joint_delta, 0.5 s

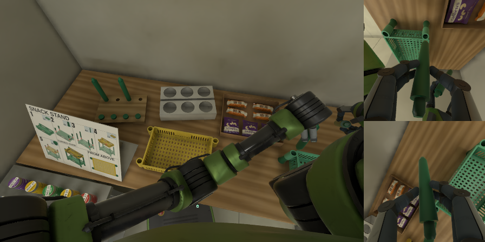R joints 74 20 121 52 -108 118, 316 -659 273, 24 -27 -93, -95 -27 -17, 17, tips 0 -16 144, 12 18 146, -12 18 146. L joints -71 45 75 -10 -71 -123, 294 -498 283, -24 -50 -83, 91 -42 -1, 17, tips 0 16 144, 12 -17 145, -12 -18 146. Torso joints 623. Base. Camera 99 -15 812, 50 -7 -86, -14 -99 0

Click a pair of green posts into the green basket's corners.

R630693219405532838485t500538476i500464481m500466481 L492507451500549513485t500465480i500533481m500534481 B500500500
